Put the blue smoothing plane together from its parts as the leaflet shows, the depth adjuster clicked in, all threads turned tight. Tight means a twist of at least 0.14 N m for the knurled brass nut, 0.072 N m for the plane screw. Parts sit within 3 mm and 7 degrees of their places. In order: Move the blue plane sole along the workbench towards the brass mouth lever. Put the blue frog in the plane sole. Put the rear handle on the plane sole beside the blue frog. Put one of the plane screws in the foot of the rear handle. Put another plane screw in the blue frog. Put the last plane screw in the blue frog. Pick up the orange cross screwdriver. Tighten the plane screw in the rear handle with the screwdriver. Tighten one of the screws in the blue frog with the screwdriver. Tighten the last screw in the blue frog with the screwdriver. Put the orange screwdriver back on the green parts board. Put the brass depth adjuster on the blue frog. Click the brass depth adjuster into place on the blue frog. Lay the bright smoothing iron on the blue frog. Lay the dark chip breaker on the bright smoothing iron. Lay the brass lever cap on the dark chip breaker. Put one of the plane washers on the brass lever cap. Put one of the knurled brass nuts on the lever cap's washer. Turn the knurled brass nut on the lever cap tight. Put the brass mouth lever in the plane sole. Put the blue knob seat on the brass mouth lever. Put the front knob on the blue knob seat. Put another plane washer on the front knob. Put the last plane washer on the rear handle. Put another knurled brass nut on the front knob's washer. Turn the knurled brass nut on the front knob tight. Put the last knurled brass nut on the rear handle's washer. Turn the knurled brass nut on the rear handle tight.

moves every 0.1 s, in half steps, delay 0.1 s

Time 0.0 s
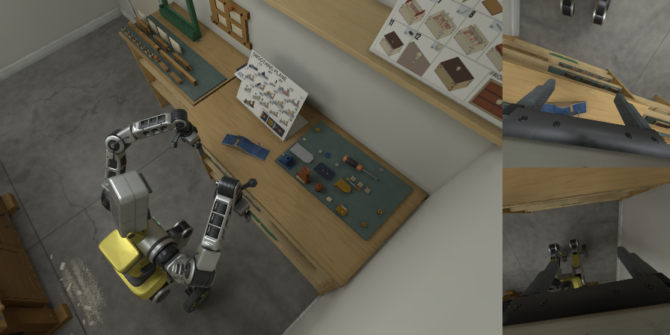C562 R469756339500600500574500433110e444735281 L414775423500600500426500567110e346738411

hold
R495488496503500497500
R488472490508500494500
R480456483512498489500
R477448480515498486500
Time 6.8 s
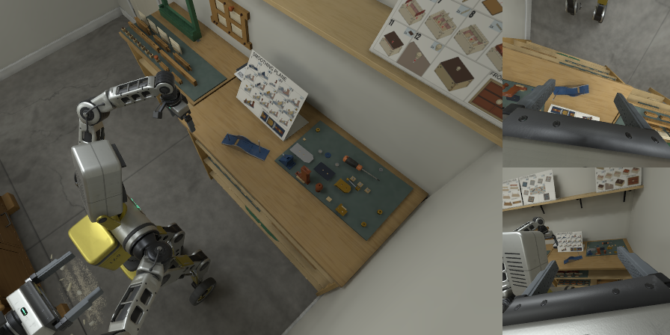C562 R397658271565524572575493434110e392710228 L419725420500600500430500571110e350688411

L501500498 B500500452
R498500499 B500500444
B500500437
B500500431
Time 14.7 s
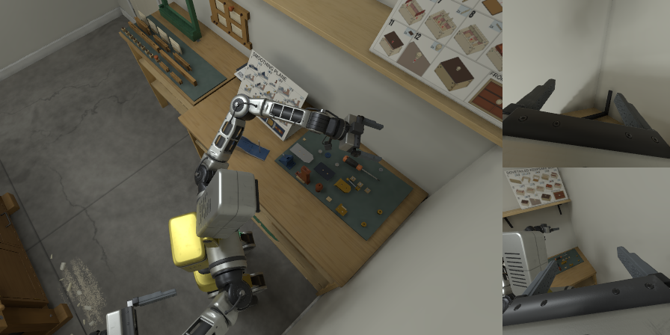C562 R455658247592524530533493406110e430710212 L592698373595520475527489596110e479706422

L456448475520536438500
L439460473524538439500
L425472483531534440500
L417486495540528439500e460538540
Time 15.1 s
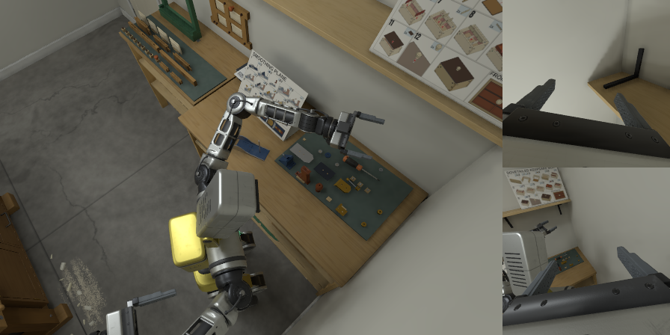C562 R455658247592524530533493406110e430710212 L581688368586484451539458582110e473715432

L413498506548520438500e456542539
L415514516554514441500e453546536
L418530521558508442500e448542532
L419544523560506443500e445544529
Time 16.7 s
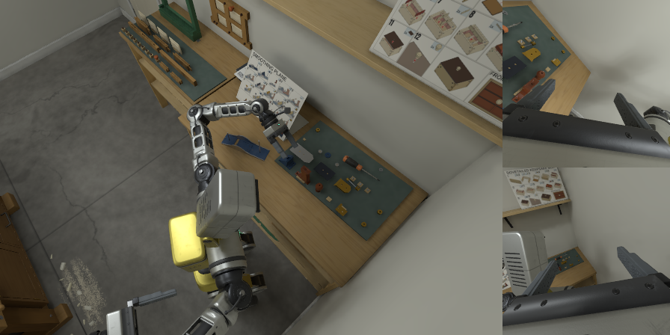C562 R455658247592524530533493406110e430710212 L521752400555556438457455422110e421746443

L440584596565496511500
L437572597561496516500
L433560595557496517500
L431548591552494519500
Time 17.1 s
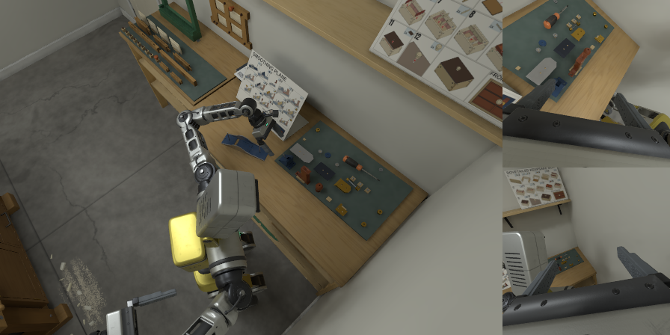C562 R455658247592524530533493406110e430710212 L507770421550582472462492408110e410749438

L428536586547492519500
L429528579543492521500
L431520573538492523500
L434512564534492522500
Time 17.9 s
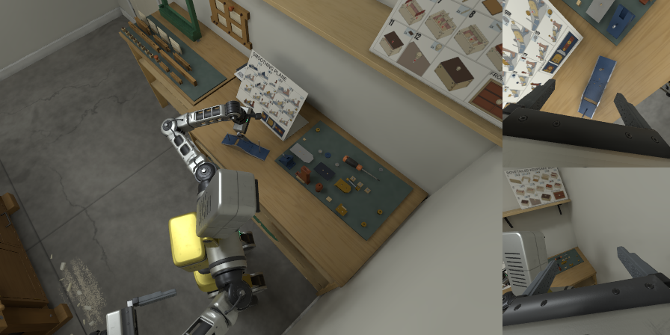C562 R455658247592524530533493406110e430710212 L478778451523593527467534412110e396749430

L462496525515492513500
L470496519511494509500
L478498513508498507500
L488498508505498504500
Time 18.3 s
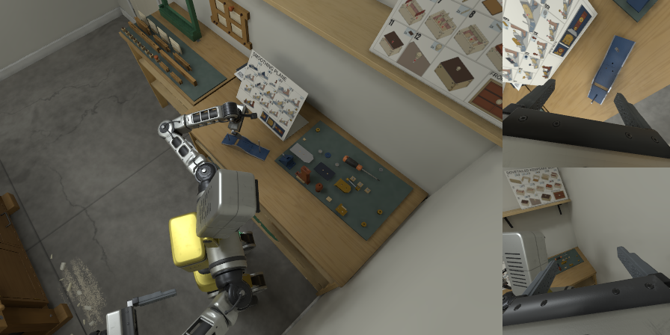C562 R455658247592524530533493406110e430710212 L470778456514592538469540414110e394749428

hold
hold
L500500500
hold
L500506500497502500490
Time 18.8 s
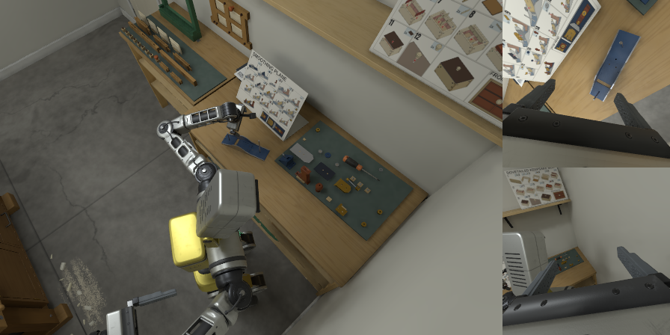C562 R455658247592524530533493406110e430710212 L469777457513591539469541414110e394748428

L500522497493504499500
L501546496483506498500e491510492
L502578491469512497500e486514488
L502600489458516493500e491510489
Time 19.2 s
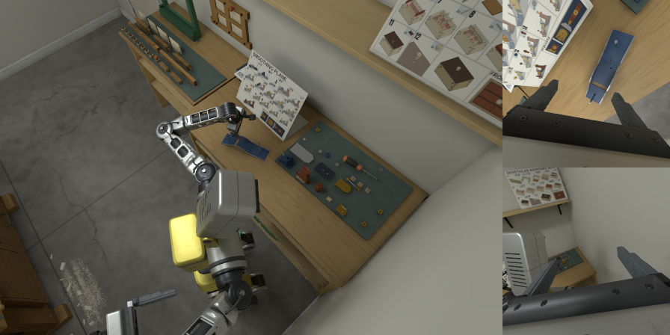C562 R455658246592524530533493406110e430710212 L470788456516595525464529411100e392750426

L502612486454516492500e492508493
L501606487457516492500e507512504
L502584491467512492500e508508507
L502560494478508494500e509504508
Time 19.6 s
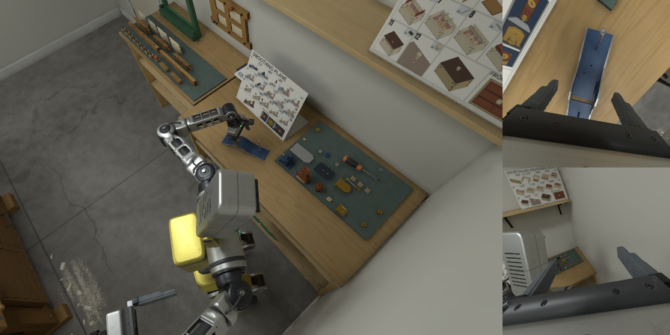C562 R455658247592524530533493406110e430710212 L470810453522597493455504411100e393752426

L500538497e505504504
L500522500e502502501
L500512500
hold
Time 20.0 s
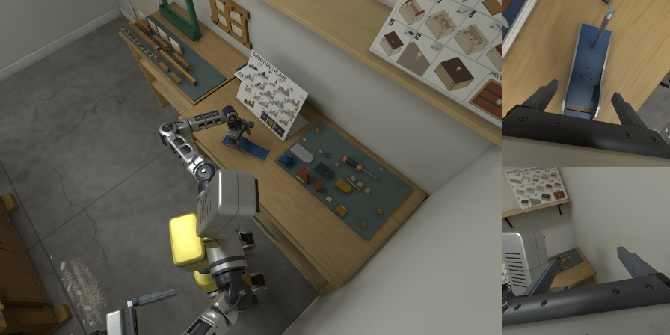C562 R455658247592524530533493406110e430710212 L470816453523597489454501411100e394752427

hold
hold
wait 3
L500508500
L502518501
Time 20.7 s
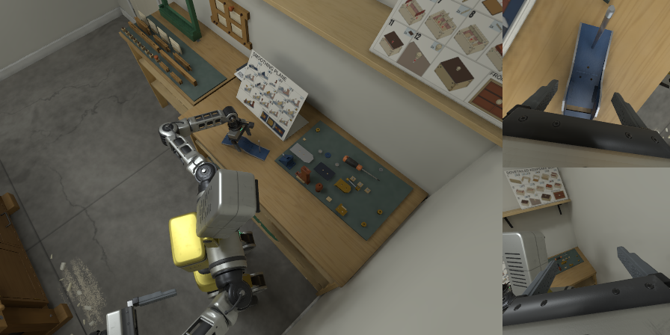C562 R455658247592524530533493406110e430710212 L470816453523597489454501411100e394752427

L502532501497500500500
L500540503
L500536503500500500500
L502524501
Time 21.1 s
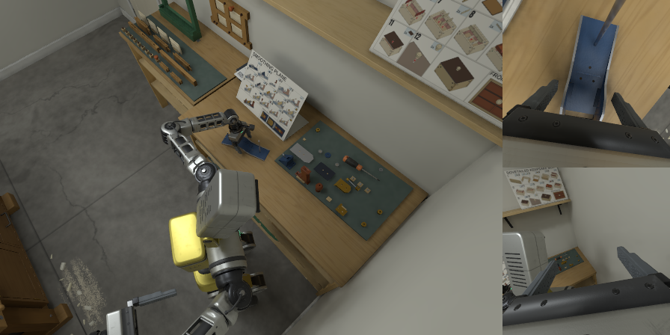C562 R455658247592524530533493406110e430710212 L470824453523597488454500411100e395752429

hold
L500502500
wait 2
L500500500500500500463
hold
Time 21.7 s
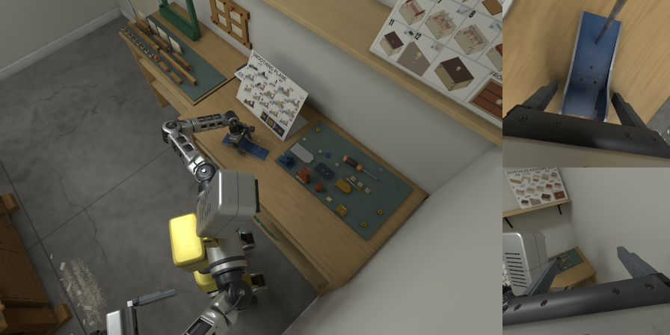C562 R455658247592524530533493406110e430710212 L471825453523597488454500411100e396752429

hold
hold
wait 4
L500488500e495504496
L501474498e492506493
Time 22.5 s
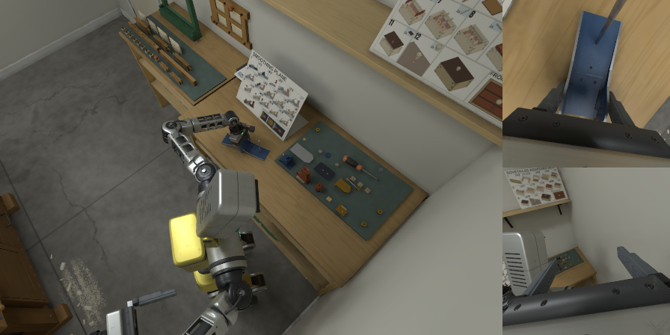C562 R455658247592524530533493406110e430710212 L470825453523597488454500411072e396752429

L512456492
L521444481
L540436460
L560436440500498500500
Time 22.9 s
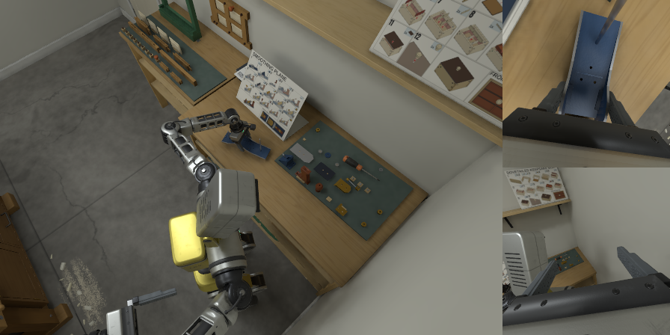C562 R455658247592524530533493406110e430710212 L473817451523597488454500411072e396752429

L576438425e539500528
L582438418
L585434415500498497500
L585434415
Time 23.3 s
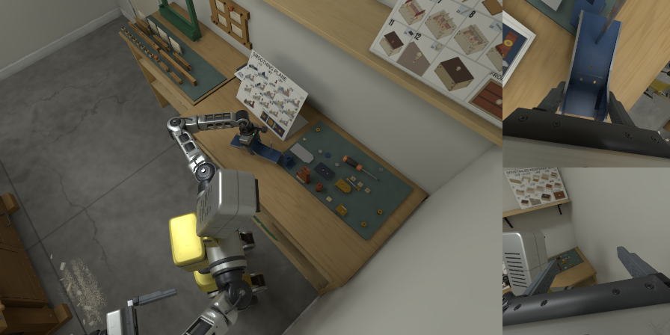C562 R455658247592524530533493406110e430710212 L490804434522597489455500410072e408750437

L583434416
L584436419500498500500
L581436419
L577440424
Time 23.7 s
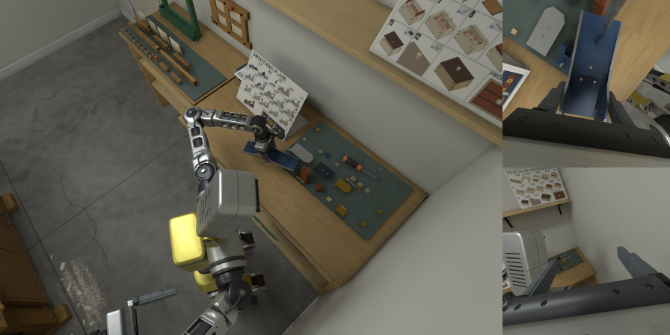C562 R455658247592524530533493406110e430710212 L506792418523597489457500410072e424746443

L561454439
L541474459
L520496480500498497500e525488498
L505510494e504492498
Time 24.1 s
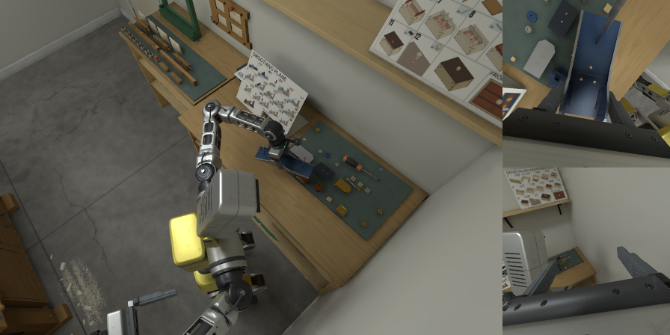C562 R455658247592524530533493406110e430710212 L520784404523597489457500410072e445740445

hold
L497498500
hold
hold
hold
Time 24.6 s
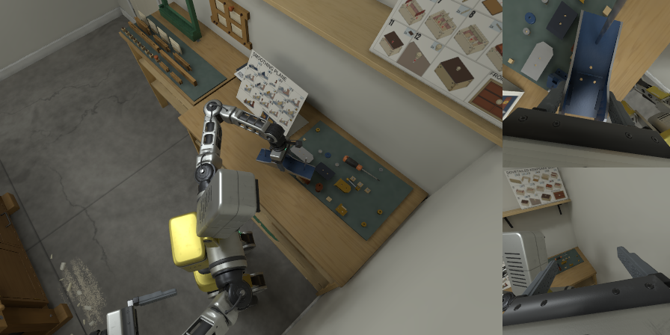C562 R455658247592524530533493406110e430710212 L520786404524597489458500409072e445740445

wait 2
B499500504
B495500517
B490500535
L496494502 B485499550
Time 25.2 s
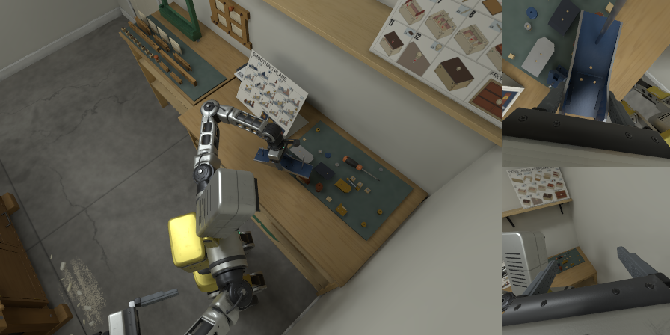C562 R457658247590525535538493408110e433710211 L514786407524597491463500407072e436740445

B482499560
R500500497 B482499564
B483499561
B485499551
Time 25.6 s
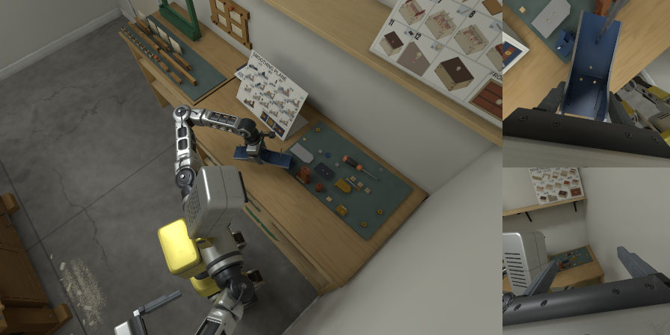C562 R462658248582524551554493416110e445710208 L488786416526597495481500402072e405740438

B489500537
B495500520
R500500500 B504500506
L504494498 B518500499
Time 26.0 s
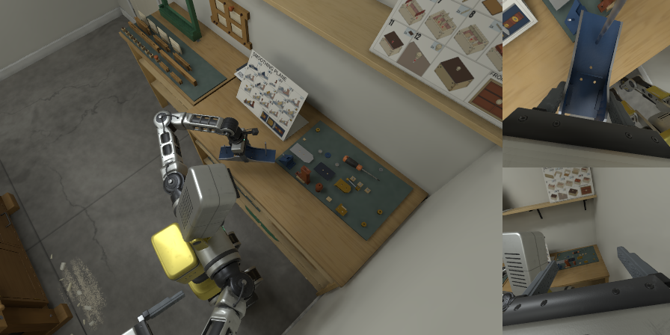C562 R464658248579524557560493420110e451710208 L477786418526597497488500401072e393740434

B531500498
B535500500
B526500501
B510500499
